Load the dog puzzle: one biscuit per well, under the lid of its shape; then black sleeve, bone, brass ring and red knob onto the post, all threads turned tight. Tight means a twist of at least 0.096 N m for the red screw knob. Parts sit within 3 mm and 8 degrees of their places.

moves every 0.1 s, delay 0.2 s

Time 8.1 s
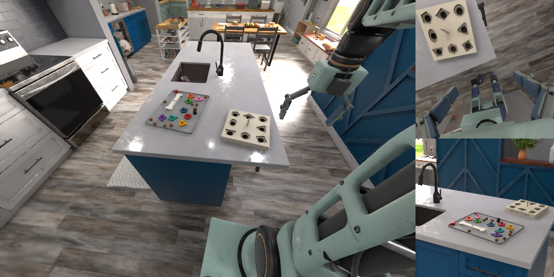C549 R584580339501600500598499478138e545501260 E513549

hold
B500501500
B501504500
B502508500
B503512500
B504516500
B505520500
B506523500
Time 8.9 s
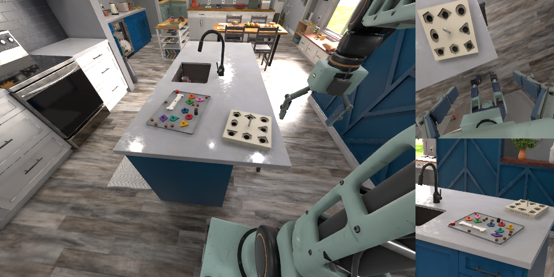C549 R584580339501600500598499478138e545501261 E513549

B507526500
B508528500
B509531500
B509534500
B509536500
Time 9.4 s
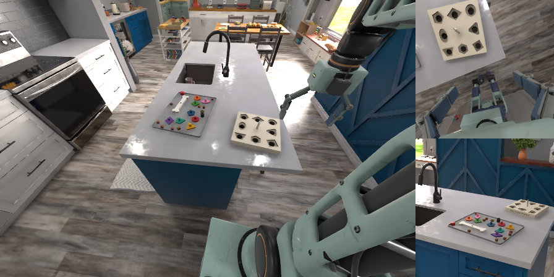C549 R584580339501600500598499478138e543501261 E513549

B509537500
B510537499
B510537499
B511539500
B510538500
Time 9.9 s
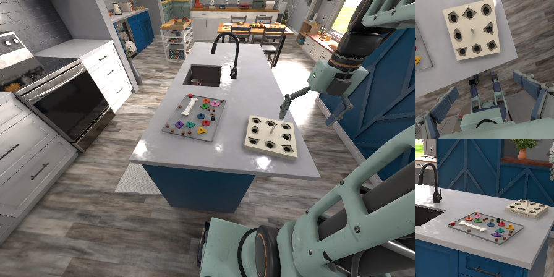C549 R584580339501600500598499478138e543501262 E513549

B510537500
B509536500
B509534500
B509533500
B508531500
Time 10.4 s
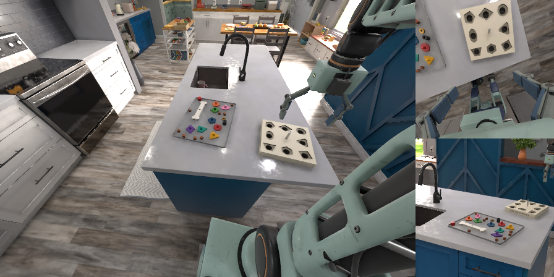C549 R584580339501600500598499478138e545501260 E513549

B507528500
B507525500
B506522500
B505519500
B504515500
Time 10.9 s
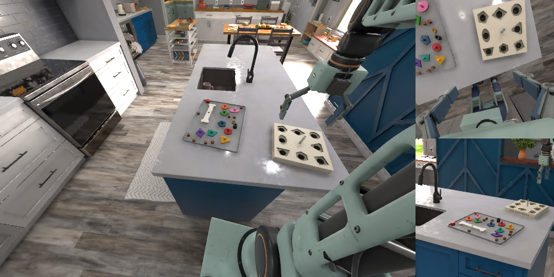C549 R584580339501600500598499478138e545501261 E513549

B503511500
B502507500
hold
hold
hold
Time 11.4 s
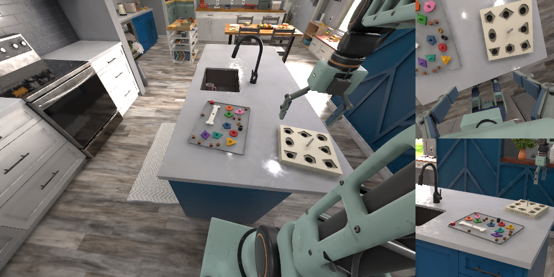C549 R584580339501600500598499478138e545501260 E513549

hold
hold
E495498
E474492
E443484
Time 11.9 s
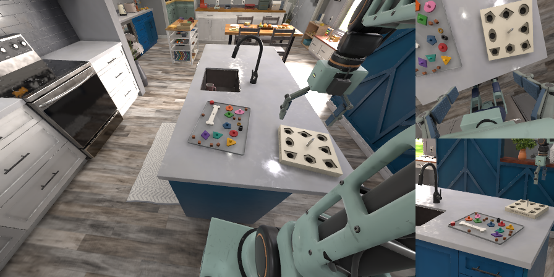C549 R584580339501600500598499478138e545501260 E513549

E415476
E404473
E414476
E442484
hold
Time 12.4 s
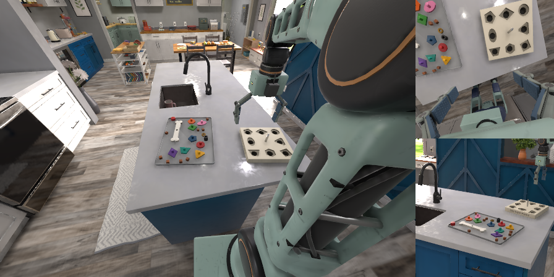C543 R541583359501600500599499513138e531503272 E493543

hold
hold
hold
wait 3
R498502502
R491506509500499498500
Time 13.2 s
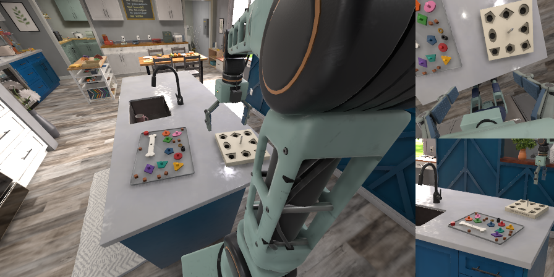C541 R521584363501600500596499528138e524504276 E484541

R482512518500498496500
R471520527500498496500e489507530
R461528531500497497500e488510537
R455534533501496498500e488514541
R449538531501496500500e489517543
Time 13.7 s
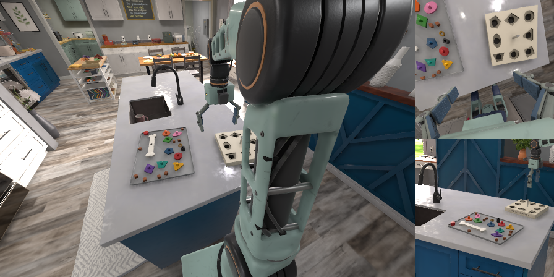C541 R509592374506600500595494531138e519507289 E484541

R447540527501497502500e491519541
R450537521500498504500e493519536
R458529515500499505500e496517529
R468521510501499505500e499512520
R482512505e501507510
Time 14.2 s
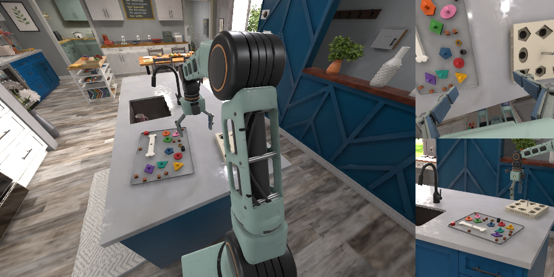C541 R484610386504600499593497536138e515515307 E484541

R492504502e501502504
R499500500500500501500e501500500
hold
R500500500
R499500499500500500460
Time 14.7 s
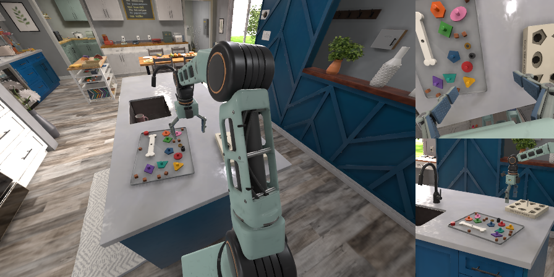C541 R477615388500600500593500536138e514519313 E484541

R496503496500501500460
R491507491501503500460
R485511485501507500460
R481513480501510500460
R477516476501511501460
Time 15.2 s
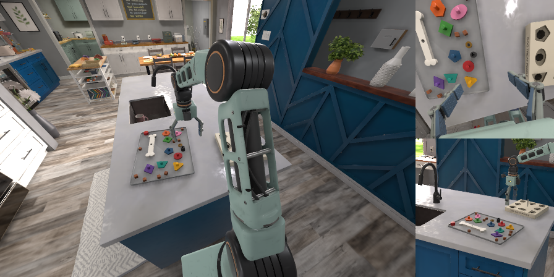C541 R474617386500600500594500533112e513519312 E484541

R474520473502512501460
R472522471502512500460
R470522470501512500470
R472522471501513501500
R476521474501513501500
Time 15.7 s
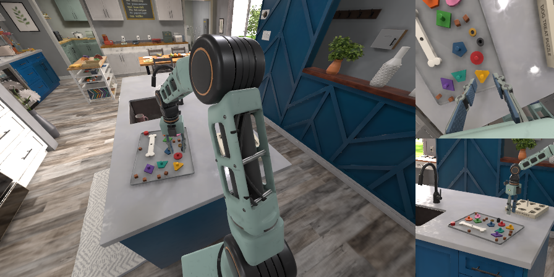C541 R461627371500600503599500512040e508516306 E484541

R479519478501512500500
R481518481501512500500
R485515486502512500500
R489512488502511500500
R493509493501507500500
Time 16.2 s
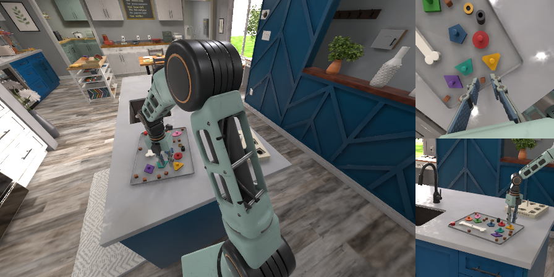C541 R449638359501600506599500488032e499517303 E484541

R497508497500504500500
R499504499
hold
hold
R500500500
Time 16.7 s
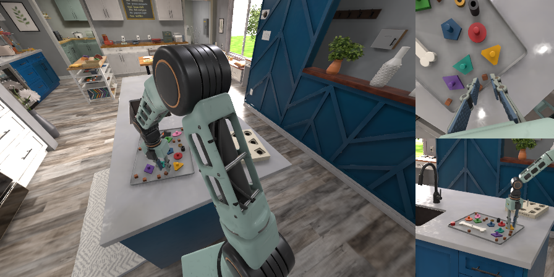C541 R446642356501600507598500478031e495518303 E484541

R500502500
R500507500
R500512501
R500514501500499500500
R500511500
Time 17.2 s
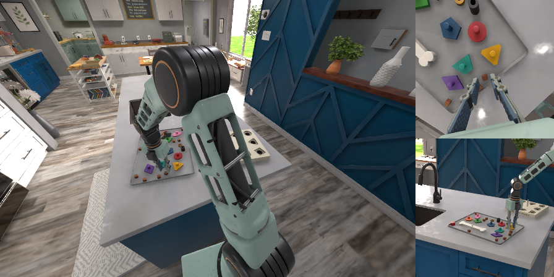C541 R446644356501600507598500479032e494519304 E484541

R501508500
R500505500
hold
hold
R500500500500500500483
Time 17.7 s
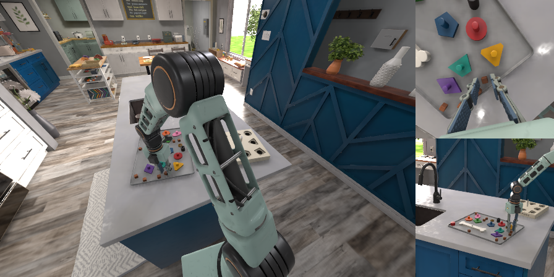C541 R446648356501600507598500479032e493521305 E484541

hold
hold
hold
hold
hold
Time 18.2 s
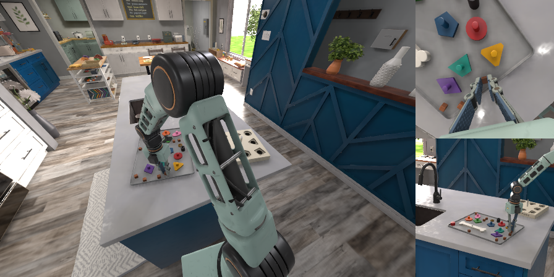C541 R446648356501600507598500479016e493521305 E484541

R501492501
R504483501
R514478504500498500500
R526477507500496500500
R538479510500495500500
R546482511500495500500
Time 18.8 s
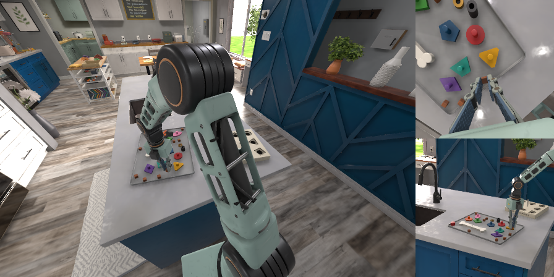C541 R450641358501600507598500482016e496518303 E484541

R550485513500495500500
R551489514500495499500
R552492514500495499500
R552493513499495500500
R552494514500495500500
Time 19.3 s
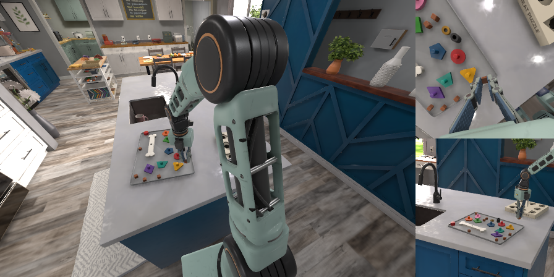C541 R479632365500600508600500492016e513511297 E484541

R552496514500495499500
R553498514500495499500
R552499514500495499500
R552499514500495499500
R552500514500495500500
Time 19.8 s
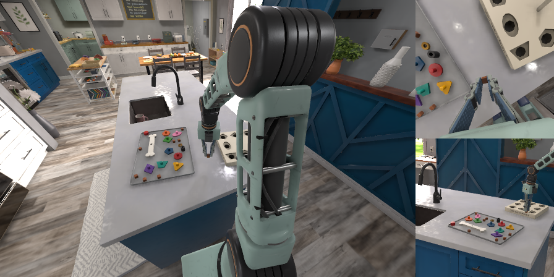C541 R505630372499600507600501501016e521510297 E484541

R553501514500494500500
R553502514500494499500
R552504514501495499500
R549506514501495499500
R544507512500495499500
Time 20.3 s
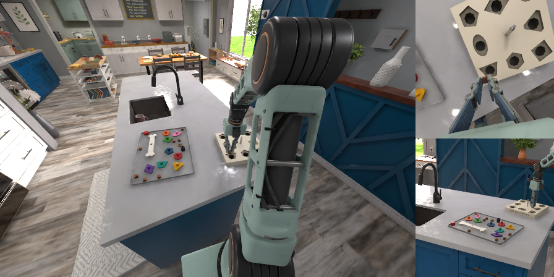C541 R536631381499600507599500512016e532512303 E484541

R539507510500495500500e520509512
R530508508501496500500e518508510
R523509506501497499500
R513509504500498499500
R507508502
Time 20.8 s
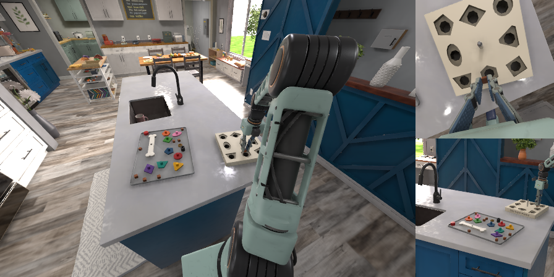C541 R555636386498600507598500520016e541517309 E484541

R503505501
hold
hold
hold
R499505500
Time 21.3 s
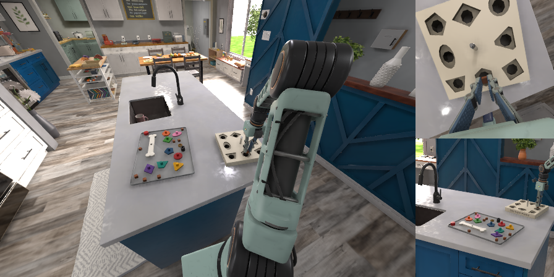C541 R557638386499600507598500521016e542518311 E484541

R499511501
R499511501
R499509501
R499506500
R500504500500500500508
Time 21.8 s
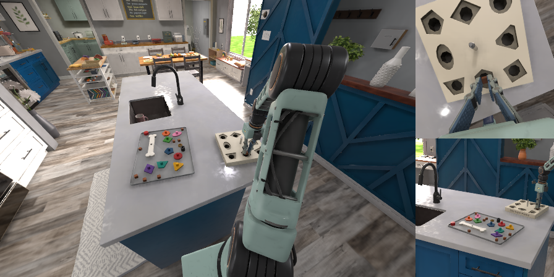C541 R557642387499600507598500521016e542520313 E484541

hold
hold
hold
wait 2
R498492499
R494485498
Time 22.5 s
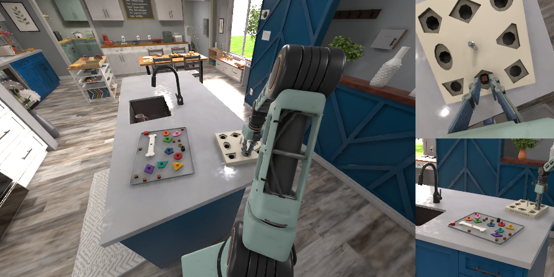C541 R557643387499600507598500521024e542520314 E484541

R483483495500499500500
R472485492499498500507
R461487489
R454489486499498499500
R451492485
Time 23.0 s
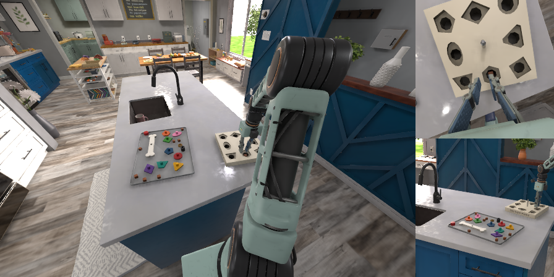C541 R548636384499600507597500522029e536515307 E484541

R450494485499498500500
R450496485499498501500
R449497485499498501500
R449498485499498500500
R450499485498498500500
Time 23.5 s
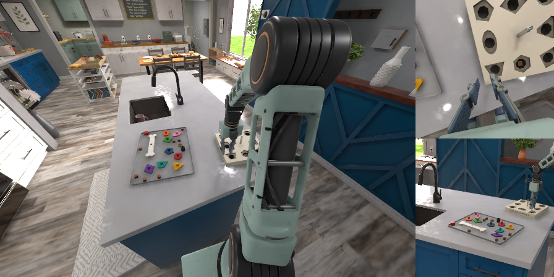C541 R521632376499600506597499526031e527511300 E484541

R449500485499498500500
R449501485499498500500
R449502485499498500500
R450502486499498501500
R449503485499498501500
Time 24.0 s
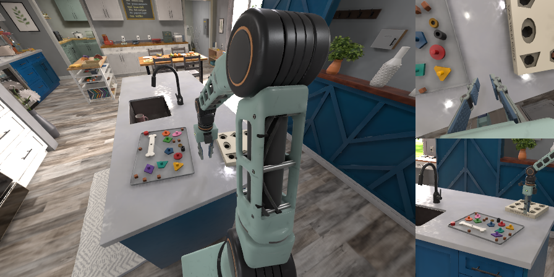C541 R493632368500600504596499529031e518511299 E484541

R449503485499498500500
R450504485499498500500
R450505485
R451507485499498501500
R454507486499498500500
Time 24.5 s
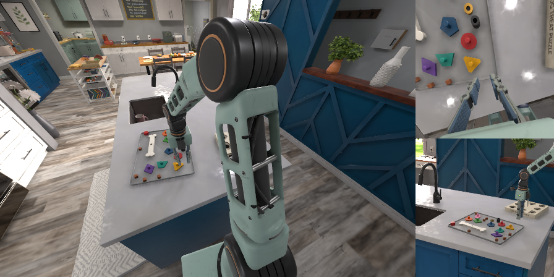C541 R468633360500600503595499532031e510513300 E484541

R459508488499498500500
R465509490
R472510492500499501500
R479509494500498501500
R487508496
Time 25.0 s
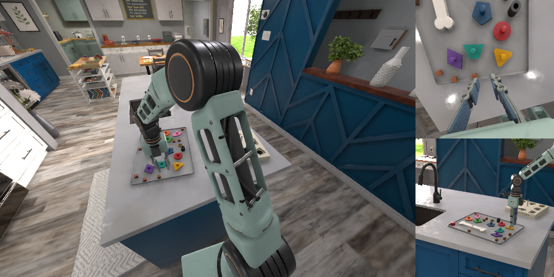C541 R443638352500600501594499535031e497519305 E484541

R493508498
R498505500500500500500
hold
R500500500
hold
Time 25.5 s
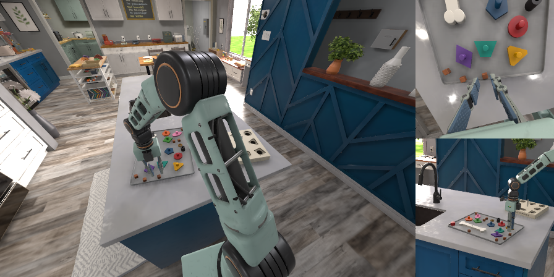C541 R438642351500600501593499537031e494521306 E484541

R500501500
R500507500
R501513501
R500513501
R500510500
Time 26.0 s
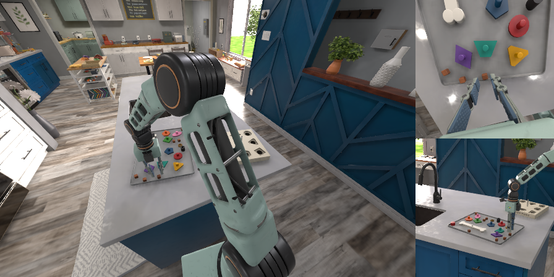C541 R438645351500600501593500537031e493522307 E484541

R500507499
R500505500
R500503500
hold
hold
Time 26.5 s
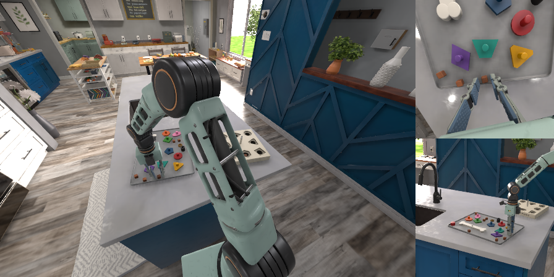C541 R438648351500600501593500537031e492523308 E484541

R500499500500500500483
hold
hold
hold
hold
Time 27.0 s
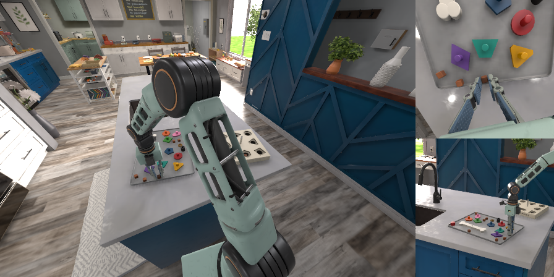C541 R438648351500600501593500537016e492523308 E484541

hold
R501492501
R504484502
R513478504
R524476507500501500500
R536477511500502500500
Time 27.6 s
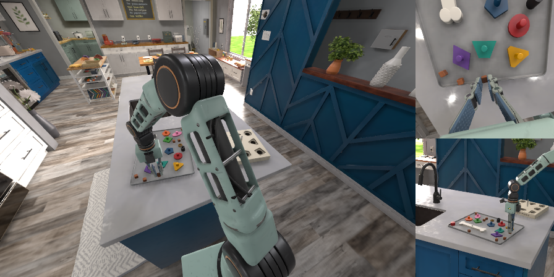C541 R440642352500600501593500537016e495520306 E484541

R545481514499503500500
R549485516
R550489516500502500500
R551492516500503499500
R551493516
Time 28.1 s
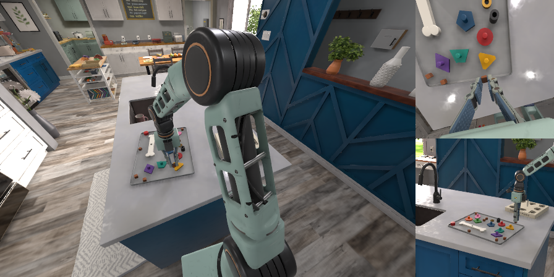C541 R464633359499600501594500533016e509513301 E484541

R552495516500502499500
R551496516500503500500e520497500
R552498516
R552500517500502499500
R551501516500503499500
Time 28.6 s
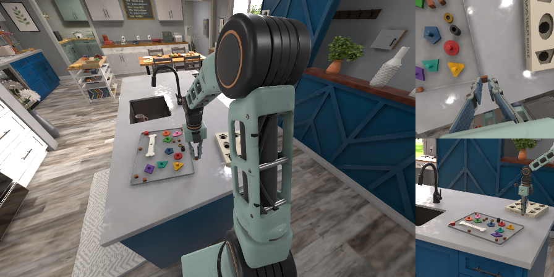C541 R492630368499600500596500529016e519511300 E484541

R552502517
R551503516500502499500
R548505516501503499500
R543507514
R537507512500502500500
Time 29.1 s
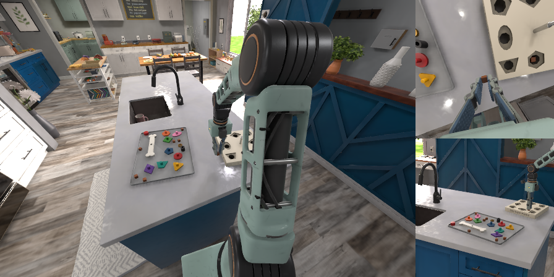C541 R520632377500600500597500524016e527513304 E484541

R530509509500502499500
R522510507
R513509504500501499500
R507508502
R503505501
